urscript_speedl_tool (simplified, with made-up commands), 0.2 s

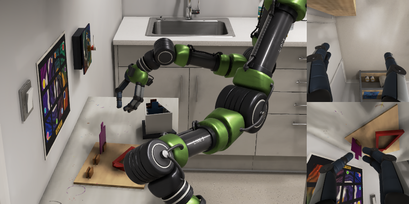R -104 678 1651, -38 84 -37, 77 6 -64, 21, tips 0 -20 146, 12 19 147, -12 18 147. L 60 695 854, 0 100 0, 99 0 -15, 126, tips 0 75 145, 12 -74 147, -12 -74 147. Base. Camera 823, 0 37 93, 100 0 0

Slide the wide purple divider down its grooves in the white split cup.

right: speedl(in_tool([-0.196, -0.075, 0.117, -0.86, -0.06, -1.05]), a=5)
right: rq_move(212)
right: set_thumb([0.000, 0.000, 0.000])
right: set_index([0.000, 0.000, 0.000])
right: set_middle([0.000, 0.000, 0.000])
left: speedl(in_tool([0.000, 0.000, 0.000, 0.00, 0.00, 0.00]), a=5)
left: rq_move(0)
left: set_thumb([0.000, 0.000, 0.000])
left: set_index([0.000, 0.000, 0.000])
left: set_middle([0.000, 0.000, 0.000])
set_base([0.000, 0.000, 0.00])
